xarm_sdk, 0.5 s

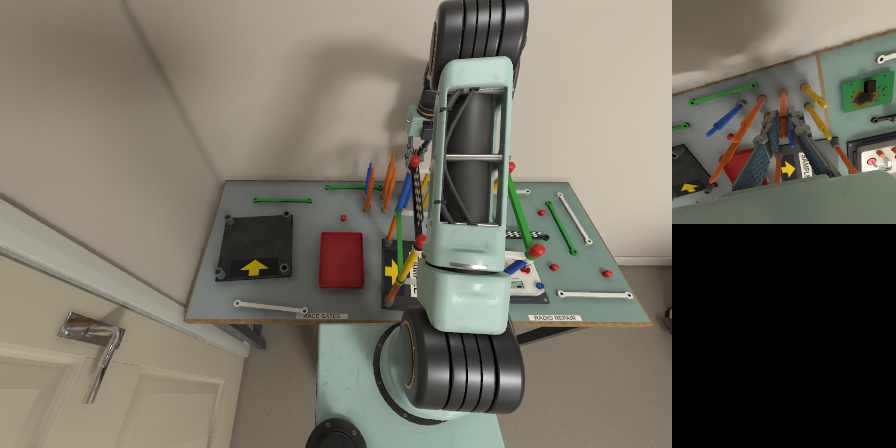R 622 -111 187, 0 -1 -100, -1 -100 1, 14. Base. Head 0 57. Camera -10 135 809, 54 0 -84, 0 -100 0
arm.set_servo_cartesian([622.4, -111.0, 187.3, 179.6, 0.0, -0.3])
arm.set_gripper_position(89)
base.move(0.0, 0.0, 0.0)
head.move(-0.1, 57.4)

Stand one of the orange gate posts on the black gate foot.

arm.set_servo_cartesian([615.1, -104.5, 276.8, 179.6, 0.1, -0.3])
arm.set_gripper_position(48)
base.move(-0.2, -0.2, 0.0)
head.move(-0.2, 57.3)
